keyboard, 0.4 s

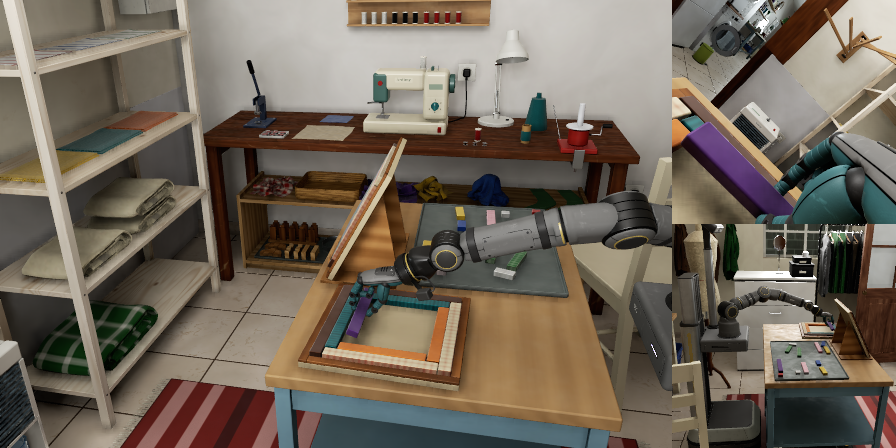R 37 651 1048, -33 94 7, -91 -33 26, 9, tips 13 24 104, 13 55 105, 5 38 53. Base. Camera 702, -1 40 92, 100 3 0

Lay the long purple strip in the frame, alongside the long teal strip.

> d1 f6 w3 k1 x9
